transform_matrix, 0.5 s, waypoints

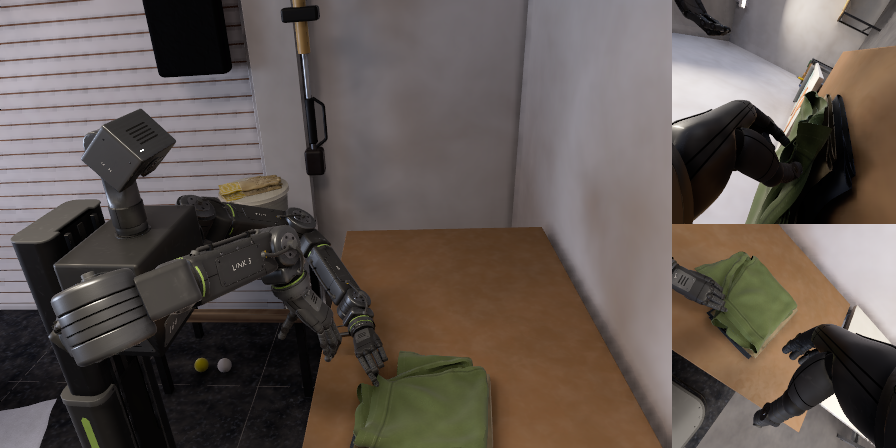R 416 -126 302, -34 -1 -94, 94 1 -34, 75, tips 13 -5 104, 18 83 106, 4 83 105, -11 84 102, -23 84 88. L 517 40 64, 44 -51 -74, -1 82 -57, 13, tips 13 -21 104, 13 -56 105, 5 -37 62, -8 -34 55, -18 -33 50. Base. Camera 625 -849 888, -17 89 -43, 99 15 -8
right matrix: -0.011 0.941 -0.338 0.416 1.000 0.010 -0.006 -0.126 -0.002 -0.338 -0.941 0.302; gripper: 0.075; thumb: 0.013 -0.005 0.104; index: 0.018 0.083 0.106; middle: 0.004 0.083 0.105; ring: -0.011 0.084 0.102; little: -0.023 0.084 0.088
left matrix: -0.900 -0.012 0.436 0.517 -0.258 0.820 -0.511 0.040 -0.351 -0.572 -0.741 0.064; gripper: 0.013; thumb: 0.013 -0.021 0.104; index: 0.013 -0.056 0.105; middle: 0.005 -0.037 0.062; ring: -0.008 -0.034 0.055; little: -0.018 -0.033 0.050
base: 0.000 0.000 0.000

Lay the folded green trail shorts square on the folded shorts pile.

right matrix: -0.011 0.941 -0.339 0.416 1.000 0.010 -0.005 -0.126 -0.002 -0.339 -0.941 0.302; thumb: 0.013 -0.004 0.105; index: 0.018 0.082 0.106; middle: 0.004 0.082 0.105; little: -0.023 0.083 0.088
left matrix: -0.900 -0.012 0.435 0.518 -0.258 0.820 -0.511 0.047 -0.351 -0.572 -0.741 0.062; gripper: 0.000; thumb: 0.013 -0.031 0.104; index: 0.014 -0.046 0.106; little: -0.018 -0.033 0.051
